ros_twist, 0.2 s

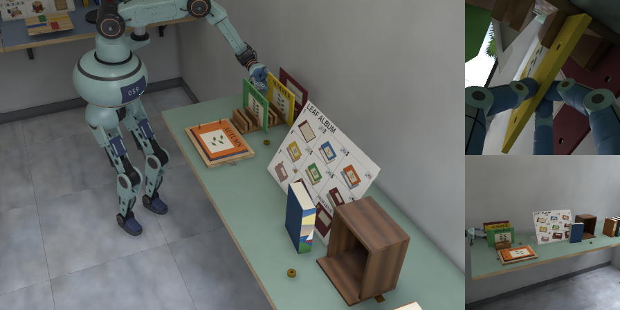R 588 313 88, 87 -47 -14, 48 88 1, 2, tips 0 -13 146, 7 4 145, -4 4 146. Base. Camera 1644 -1312 1198, -49 63 -61, 79 61 0

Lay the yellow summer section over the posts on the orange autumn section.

twist: {linear: {x: 0.003, y: -0.002, z: 0.075}, angular: {x: 0.19, y: 0.39, z: 0.02}}
gripper: {position: 0.036}
thumb: {thumb_x: 0.000, thumb_y: 0.050, thumb_z: -0.045}
index: {index_x: -0.053, index_y: -0.031, index_z: -0.070}
middle: {middle_x: 0.053, middle_y: -0.030, middle_z: -0.070}
cmd_vel: {linear: {x: 0.000, y: 0.000}, angular: {z: 0.00}}
